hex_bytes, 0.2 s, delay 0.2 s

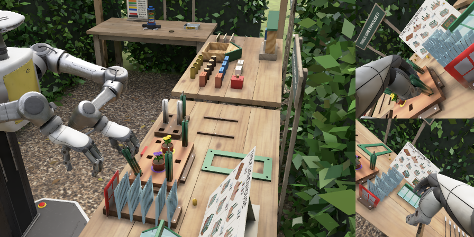R -289 624 838, 0 100 0, 99 0 -15, 68, tips 12 9 134, 25 93 136, 6 93 136, -11 93 132. L -200 774 1122, 26 95 15, -94 21 26, 20, tips 15 -31 134, 25 -67 135, 7 -67 136, -11 -62 131. Base. Camera 926, 0 48 88, 100 1 0

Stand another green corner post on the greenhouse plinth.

80080080080080080057280080080080080080080080080080080080078B77C8617108F97FEF4B800800800800800800800800800800800800800800800
